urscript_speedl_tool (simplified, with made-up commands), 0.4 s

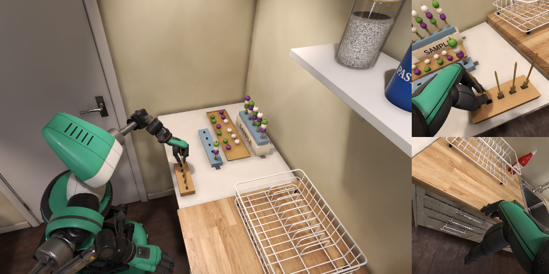R -172 895 354, 0 100 0, 100 0 8, 96, tips 15 -12 123, 21 106 124, 4 106 125, -13 107 122, -28 104 102. L -109 928 845, 9 94 -33, -97 0 -26, 0, tips 15 -36 125, 17 -50 125, 6 -44 66, -10 -41 58, -21 -39 53. Base. Camera 988, 0 67 74, 100 0 0

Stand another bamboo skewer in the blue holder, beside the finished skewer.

right: speedl(in_tool([0.000, 0.000, 0.000, 0.00, 0.00, 0.00]), a=5)
right: rq_move(0)
right: set_thumb([0.000, 0.000, 0.000])
right: set_index([0.000, 0.000, 0.000])
right: set_middle([0.000, 0.000, 0.000])
right: set_ring([0.000, 0.000, 0.000])
right: set_little([0.000, 0.000, 0.000])
left: speedl(in_tool([-0.064, -0.156, -0.050, 0.04, 0.00, -0.10]), a=5)
left: rq_move(255)
left: set_thumb([0.000, 0.000, 0.000])
left: set_index([0.000, 0.000, 0.000])
left: set_middle([0.000, -0.003, -0.001])
left: set_ring([0.000, -0.002, -0.003])
left: set_little([0.000, 0.000, 0.000])
set_base([0.000, 0.000, 0.000])
